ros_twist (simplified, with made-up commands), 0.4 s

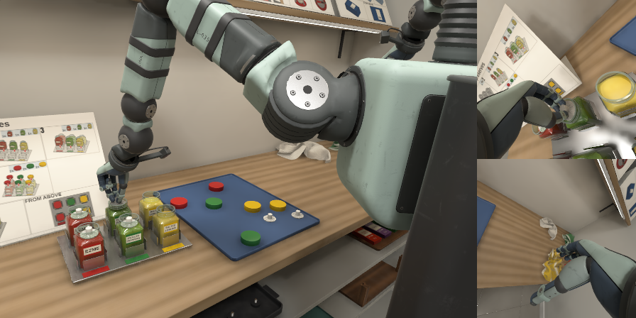R 462 -103 396, 0 0 -100, 100 0 0, 81, tips 13 -10 103, 18 89 104, 3 90 105, -11 90 102. L 325 574 103, -1 0 -100, -61 -79 1, 4, tips 12 -29 104, 20 -49 106, 5 -44 105, -9 -36 47. Base. Camera -428 333 485, 94 -6 -33, -4 -100 7

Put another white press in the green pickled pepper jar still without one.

right_twist: {linear: {x: -0.001, y: 0.000, z: 0.000}, angular: {x: 0.00, y: 0.00, z: 0.00}}
right_gripper: {position: 0.081}
right_thumb: {thumb_x: 0.000, thumb_y: 0.000, thumb_z: 0.000}
right_index: {index_x: 0.000, index_y: 0.000, index_z: 0.000}
right_middle: {middle_x: 0.000, middle_y: 0.000, middle_z: 0.000}
right_ring: {ring_x: 0.000, ring_y: 0.000, ring_z: 0.000}
left_twist: {linear: {x: -0.001, y: 0.000, z: -0.019}, angular: {x: -0.01, y: -0.02, z: 0.00}}
left_gripper: {position: 0.000}
left_thumb: {thumb_x: 0.000, thumb_y: 0.000, thumb_z: 0.000}
left_index: {index_x: 0.000, index_y: 0.000, index_z: 0.000}
left_middle: {middle_x: 0.000, middle_y: 0.000, middle_z: 0.000}
left_ring: {ring_x: 0.000, ring_y: 0.000, ring_z: 0.000}
cmd_vel: {linear: {x: 0.000, y: 0.000}, angular: {z: 0.000}}
